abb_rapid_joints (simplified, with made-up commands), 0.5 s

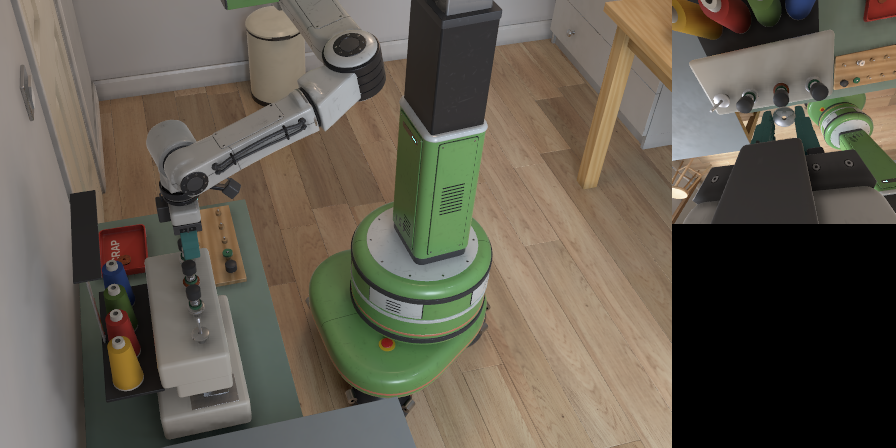R joints -103 87 104 94 -86 -76 13, 604 384 1061, 0 -1 -100, -8 -100 1, 31. Torso joints 594. Base. Camera 709 1486 2128, -24 -69 -69, -94 33 0
MoveAbsJ [-102.6,87.0,104.2,93.8,-86.3,-76.3,12.7], v10, fine, tool0;
g_MoveTo 31.0;
Set_torso [594.3];
Set_base [0.0,0.0,0.0];

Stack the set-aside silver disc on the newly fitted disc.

MoveAbsJ [-96.3,85.3,102.1,67.6,-90.1,-77.2,32.9], v300, fine, tool0;
g_MoveTo 25.7;
Set_torso [593.4];
